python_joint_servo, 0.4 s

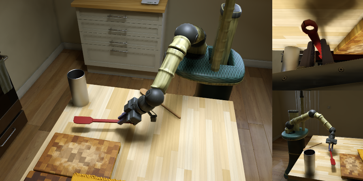R joints -81 58 -11 71 137 -49 91, 370 590 65, 67 -1 -74, -16 97 -17, 16. Torso joints 686. Camera 139 1347 874, 16 -76 -63, -98 -20 -1
arm.servo_j([-1.411, 1.008, -0.198, 1.245, 2.384, -0.863, 1.588])
arm.gripper.move(0.016)
torso.move(0.686)

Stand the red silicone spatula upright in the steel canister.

arm.servo_j([-1.375, 0.910, -0.182, 1.291, 2.292, -0.897, 1.285])
arm.gripper.move(0.000)
